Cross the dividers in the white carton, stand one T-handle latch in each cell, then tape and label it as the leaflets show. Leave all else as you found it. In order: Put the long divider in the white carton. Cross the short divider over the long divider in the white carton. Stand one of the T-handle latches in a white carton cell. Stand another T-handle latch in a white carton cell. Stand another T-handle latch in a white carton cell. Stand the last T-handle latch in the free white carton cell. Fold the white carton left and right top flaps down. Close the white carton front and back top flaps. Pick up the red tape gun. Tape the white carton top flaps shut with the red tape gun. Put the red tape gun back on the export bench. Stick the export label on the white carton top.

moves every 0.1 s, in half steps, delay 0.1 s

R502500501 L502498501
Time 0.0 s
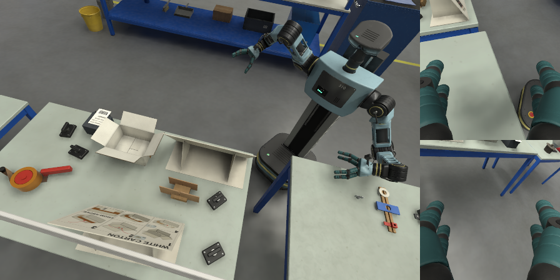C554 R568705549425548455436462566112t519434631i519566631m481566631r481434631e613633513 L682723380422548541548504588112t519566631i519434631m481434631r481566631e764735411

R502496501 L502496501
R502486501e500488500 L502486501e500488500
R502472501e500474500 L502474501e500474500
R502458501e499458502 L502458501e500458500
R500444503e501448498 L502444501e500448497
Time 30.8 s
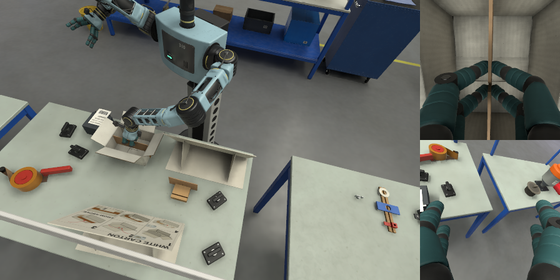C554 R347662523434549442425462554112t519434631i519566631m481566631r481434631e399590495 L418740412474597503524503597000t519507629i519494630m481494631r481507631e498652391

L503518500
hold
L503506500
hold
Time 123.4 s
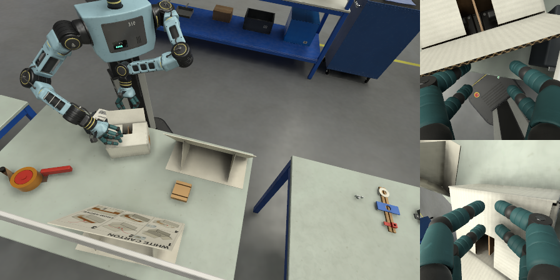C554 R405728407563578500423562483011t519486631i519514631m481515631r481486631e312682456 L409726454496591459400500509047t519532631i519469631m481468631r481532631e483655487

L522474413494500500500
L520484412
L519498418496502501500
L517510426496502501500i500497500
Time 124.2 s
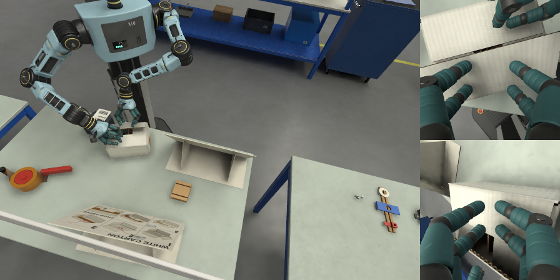C554 R405728407563578500423562483011t519486631i519514631m481515631r481486631e312682456 L414726431496589455400500509048t519532631i519468631m481469630r481532631e482654486

L504516485i500499500m500499501
R500504500 L502512492i500501500
hold
Rm500507503 L502506500498502501500m500497502
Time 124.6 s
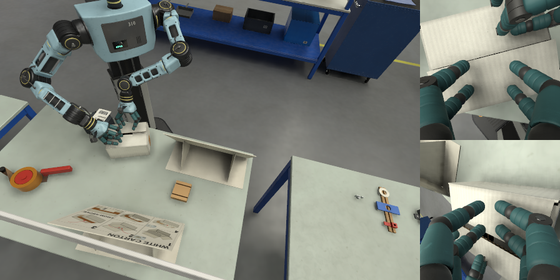C554 R405728407563578500423562483011t519486631i519514631m481515631r481486631e312682456 L414728429496589454400500509049t519532631i519467631m481470630r481532631e482654486

Lm500496502
hold
hold
Rm500507502 Lm500495501
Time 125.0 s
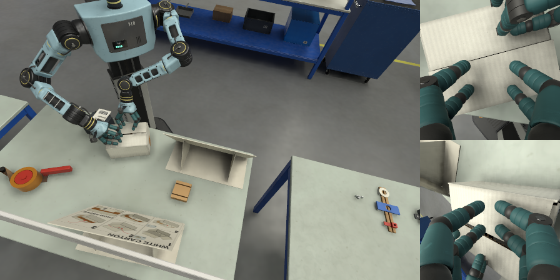C554 R405728407563578500423562483011t519486631i519514631m481514632r481486631e311682456 L414728429496588454400500510048t519532631i519468631m481470631r481532631e482655486

hold
R502492500t500488500i500512500m500520501r500488500 L502492500t500511499i500489499m500482500r500511500
R502468500t500482500i500519500m500530499r500482500 L501472502t500513500i500487500m500477500r500513501
R497432497i500517500m500533498e492484490 L504440501m500476499
R491396494501504502500m500529498 L510410502498502501500i500494500m500481498r500506500
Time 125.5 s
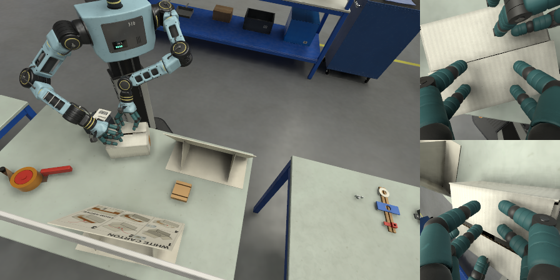C554 R405726407563578500423562483035t519474631i519525631m481527632r481475632e311680455 L414726429496588453400500510067t519542631i519459631m481457632r481541631e483653486

R471378482505512503500m500519497 L531394500496504501500
R442376467511522507500m500510498 L567398495492506500500m500495499
R411398454518534511500m500496500e475466502 L602416489489508501500m500505500
R381428449523546514500m500486502e474480522 L630440486487510501500m500510501
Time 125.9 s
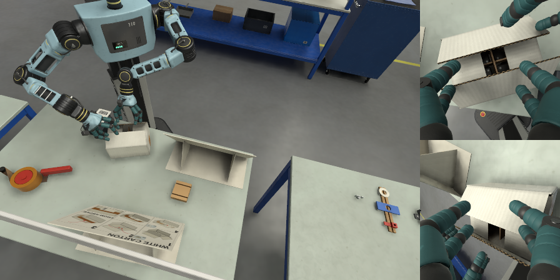C554 R400708404561579498421561491048t519468631i519532631m481550629r481468631e307674453 L420711428494587451401500512073t519545631i519455631m481443630r481545631e492644489

R361460448527556517500m500484502 L642460485487510503500m500511501
R348480442530562520500m500488501 L642472485487510501500
R343492437531568523500 L628478485489508501500
R344498433535572524500 L606482488
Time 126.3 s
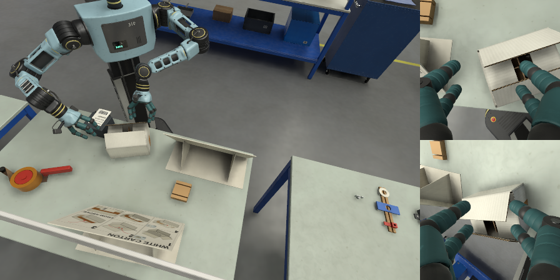C554 R379702395553585493418553522048t519468631i519532631m481535631r481468631e304673458 L441704425490583446402500517073t519545631i519455631m481453631r481545631e507641501

R344504431535574525500m500498500 L575488490
R344512431537574526500 L544492497498502500500
R348528432535574525500
R353548436535574525500
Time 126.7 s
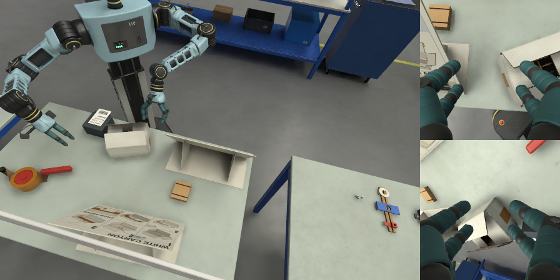C554 R355703384539592492429535561048t519468631i519532631m481533631r481468631e302669456 L453702423489582444402500519073t519545631i519455631m481454631r481545631e512640507

R365572440533572523500 L501500502
R381598449531568523500
R403618459528562522500
R425634470524556521500
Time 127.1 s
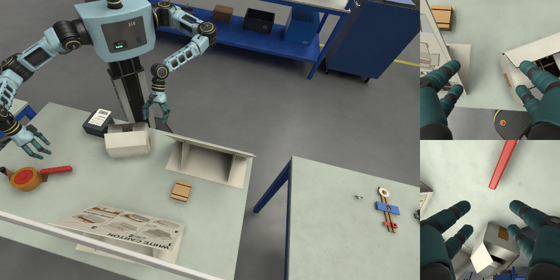C554 R334715375527596498454514588048t519468631i519532631m481532631r481468631e303664450 L453702423489582444402500519073t519545631i519455631m481454631r481545631e512640507

R449630481518546517500
R468614490513534514500
R483582496508522510500
R492548500
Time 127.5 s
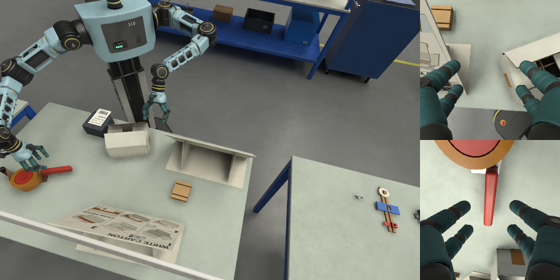C554 R326734372519598504476501597048t519468631i519532631m481532631r481468631e307666444 L453702423489582444402500519073t519545631i519455631m481454631r481545631e512640507

hold
hold
hold
hold
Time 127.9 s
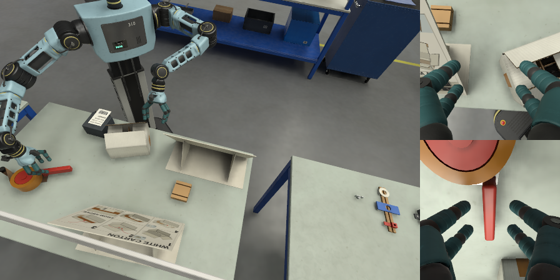C554 R325739372517598504479500598048t519468631i519532631m481532631r481468631e308667444 L453702423489582444402500519073t519545631i519455631m481454631r481545631e512640507

R500524500500502500500t500505500i500495500m500495500r500505500
R500548500
R500566500t500505500i500495500m500495500r500505500
R500566500t500505500i500495500m500495500r500505500
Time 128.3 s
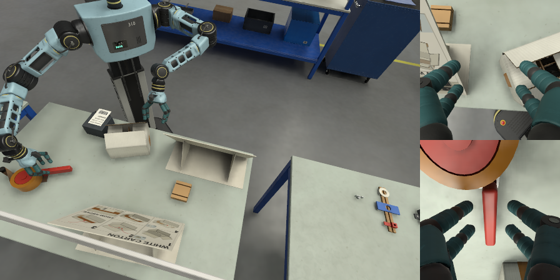C554 R325745371517598504480499598039t519473631i519528631m481528631r481472631e311669443 L453702423489582444402500519073t519545631i519455631m481454631r481545631e512640507

R500550502t500505500i500495500m500495500r500505500
R501534502t500505500i500495500m500495500r500505500
Rt500505500i500495500m500495500r500505500
Rt500505500i500495500m500495500r500505500
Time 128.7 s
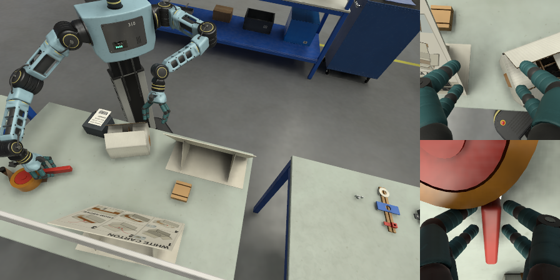C554 R325752371517598504480499598028t519478631i519523631m481523631r481477631e314673442 L453702423489582444402500519073t519545631i519455631m481454631r481545631e512640507

Rt500505500i500495500m500495500r500506500
Rt500505500i500495500m500495500r500505500
Rt500505500i500495500m500495500r500505500
Rt500501500i500499500m500499500r500505500
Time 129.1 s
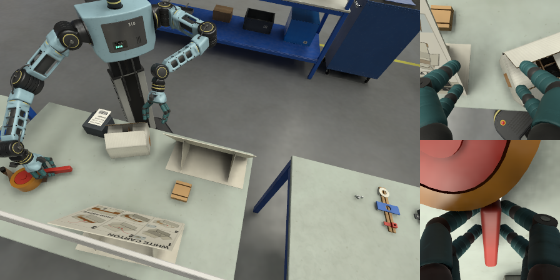C554 R325752371517598504480500598019t519483632i519519632m481519632r481483632e314673442 L453702423489582444402500519073t519545631i519455631m481454631r481545631e512640507

Rt500505499i500492498m500493498r500507498
Rt500514493i500477490m500478490r500521490
Rt500523488i500465480m500465480r500533480
R499498504t500525486i500462476m500462477r500536477
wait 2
R499494504
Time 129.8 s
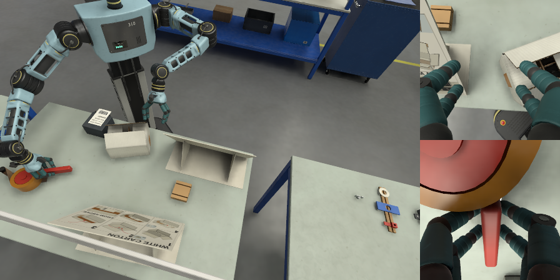C554 R325752371517598504480499598015t519486630i519517631m481517631r481485631e314673442 L453702423489582444402500519073t519545631i519455631m481454631r481545631e512640507

R500490502
R501480502e497500503
R501470502
R501460504
R506450501496500499500
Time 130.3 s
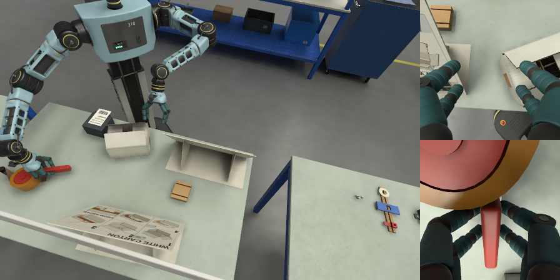C554 R325748371518598504480499598015t519486630i519517631m481517631r481485631e313672443 L453702423489582444402500519073t519545631i519455631m481454631r481545631e512640507

R537436493493504488500
R577426483488508474500 L501498504
R615420472483512461500
R640416468481516452500
